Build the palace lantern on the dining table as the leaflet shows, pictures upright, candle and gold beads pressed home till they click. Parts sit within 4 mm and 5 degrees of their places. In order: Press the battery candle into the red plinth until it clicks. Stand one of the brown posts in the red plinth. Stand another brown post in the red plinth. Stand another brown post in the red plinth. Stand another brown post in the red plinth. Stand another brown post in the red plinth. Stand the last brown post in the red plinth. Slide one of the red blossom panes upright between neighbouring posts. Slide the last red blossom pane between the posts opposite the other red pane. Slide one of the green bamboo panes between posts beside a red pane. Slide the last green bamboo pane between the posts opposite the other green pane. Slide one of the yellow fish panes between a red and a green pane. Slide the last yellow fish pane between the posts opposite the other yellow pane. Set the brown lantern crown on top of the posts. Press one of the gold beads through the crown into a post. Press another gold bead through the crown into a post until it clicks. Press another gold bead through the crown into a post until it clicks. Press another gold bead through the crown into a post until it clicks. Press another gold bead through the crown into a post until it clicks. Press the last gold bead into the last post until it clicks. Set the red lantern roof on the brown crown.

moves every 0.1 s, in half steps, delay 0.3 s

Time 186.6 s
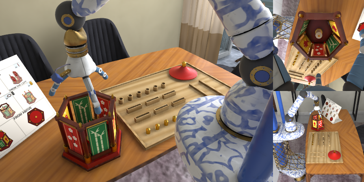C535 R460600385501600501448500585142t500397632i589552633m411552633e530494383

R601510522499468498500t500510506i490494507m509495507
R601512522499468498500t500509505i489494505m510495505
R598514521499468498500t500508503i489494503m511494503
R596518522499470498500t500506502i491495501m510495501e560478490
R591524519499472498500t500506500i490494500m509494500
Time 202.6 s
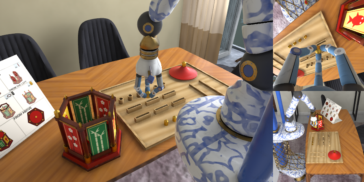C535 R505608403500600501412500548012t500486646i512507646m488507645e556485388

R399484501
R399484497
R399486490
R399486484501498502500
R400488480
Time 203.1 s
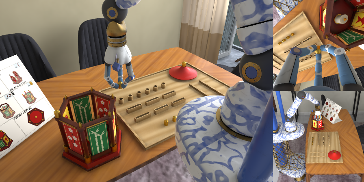C535 R479600404501600500412501548012t500486646i512507646m488507645e543492393

R402490479e437544503
R404496480m511492494
R409504481
R425514484
R445524487
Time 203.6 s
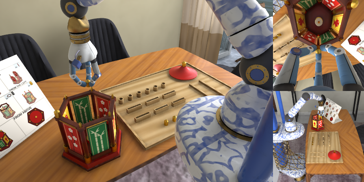C535 R454596400501600500412501547012t500486646i512507646m488507645e528502394

R468528494
R487526498
R498518501
hold
hold
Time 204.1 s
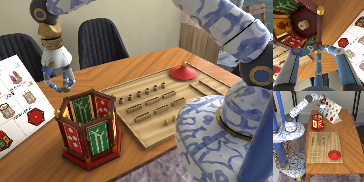C535 R437600397501600500412501548012t500486646i512507646m488507646e514514392

hold
hold
R500504500
R502506499
R503508501
R503512501i489492494
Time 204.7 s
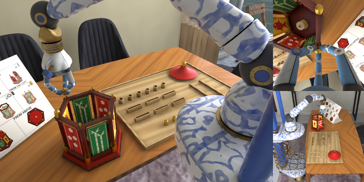C535 R437602397500600500412500548012t500486646i512507646m488507646e514515392

R500514500
R499514498
R500514500
R500514500
R500512500
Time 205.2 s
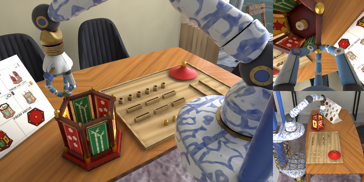C535 R437605397500600500412500548012t500486646i512506646m488507646e513516393

R500512500
R500514500
R500518500
hold
hold
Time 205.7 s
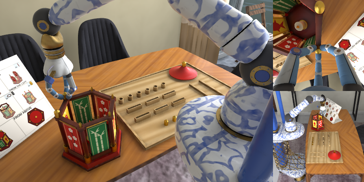C535 R437607397500600500412500548012t500486646i512506646m488507646e513517393

R501510502t500508496i490494494m510493494
R501506502t500504499i495497498m505497498
Rt500500499i500500501m500501500
R500506500t500499500i501500500m499501500
R500504500t500498500i501501500m499501500
R500498500t500498500i502501499m498501500
R500484500t500496500i503502500m497501500
R503468501t500494500i506504500m494503500
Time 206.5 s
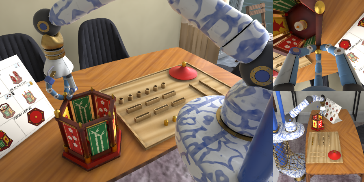C535 R437608397500600500412500548015t500484645i513507646m486508646e513517393

R512458504t500495501
R524456509i504503501
R548468515t500498501m498501501
R570484524
R584500530e568452519
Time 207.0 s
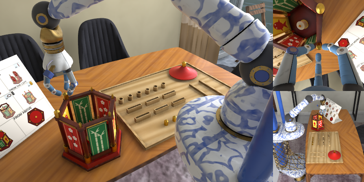C535 R438601397500600500412500548027t500478646i518510646m481510646e515514392

R594514533e570456520
R597524534
R598530534
R597534534
R595536531
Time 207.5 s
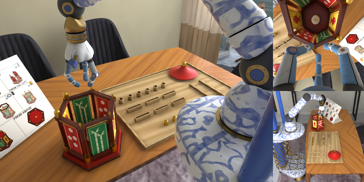C535 R456598404499600501412499548031t500476647i520511647m479512647e530501396

R596538522
R599538510
R597540500
R597542494
R595546493
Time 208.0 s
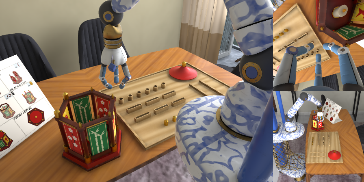C535 R482606411499600500412499547031t500476647i520511647m479512647e545494397

R593550493
R591556494
R587560493
R574566493
R561570494
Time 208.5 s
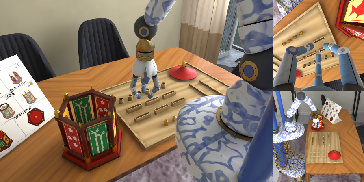C535 R508618410499600500412499547031t500476647i520511647m479512647e554489396

R545568495
R529564498
R515552499
R506538500
R502520499
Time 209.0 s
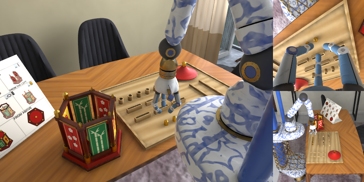C535 R528636408499600500412500547031t500476647i520511647m479512647e544497401

hold
hold
hold
hold
R499520498
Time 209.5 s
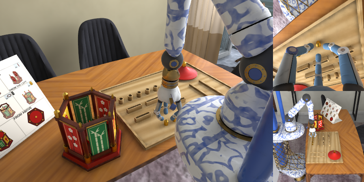C535 R529643408500600500412500547031t500476647i520511647m479512647e537500401

R499536498
R499540498500502500500
R500530500
R500518500
hold
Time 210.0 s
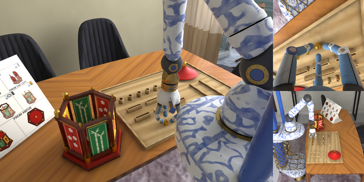C535 R529647408500600500412500547031t500476647i520511647m479512647e532503400

hold
hold
R502504499t500506500i495498500m505497500
Rt500511500m509495500
R499506498t500506500i495497500m505497500
Rt500505500i495497500m506497500
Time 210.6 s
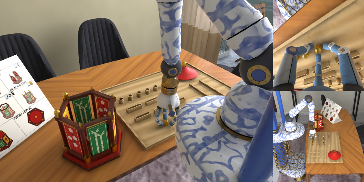C535 R529650408500600500412500548031t500476647i520511647m479511647e527507400

Rt500501500i497498500m502500500
R502500499t500505498i495497497m506497497
Rt500509496i490494494m511494494
R500498500t500510495i489493493m512493493
R500482500t500510495i489493494m512493493
